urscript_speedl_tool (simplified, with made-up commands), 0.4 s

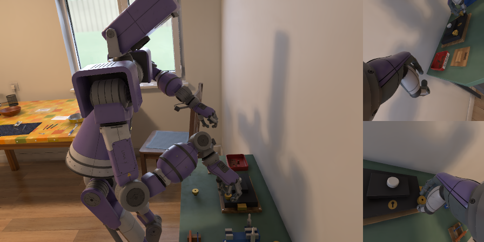R 131 624 783, 0 100 0, 80 0 -60, 28, tips 15 25 124, 24 69 125, 6 68 125, -11 43 56. L 118 548 1210, 34 94 6, -71 22 67, 10, tips 18 -29 107, 18 -64 108, 6 -44 74, -10 -41 66. Base. Camera 686, -2 38 92, 100 6 0

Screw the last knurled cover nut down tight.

right: speedl(in_tool([0.001, -0.001, 0.000, 0.00, -0.01, -2.11]), a=5)
right: rq_move(174)
right: set_thumb([-0.001, -0.003, 0.000])
right: set_index([0.000, 0.002, 0.001])
right: set_middle([0.000, 0.000, 0.000])
right: set_ring([0.003, -0.004, 0.018])
left: speedl(in_tool([0.000, 0.000, 0.000, 0.00, 0.00, 0.00]), a=5)
left: rq_move(229)
left: set_thumb([0.000, 0.000, 0.000])
left: set_index([0.000, 0.000, 0.000])
left: set_middle([0.000, 0.000, 0.000])
left: set_ring([0.000, 0.000, 0.000])
set_base([0.000, 0.000, 0.000])
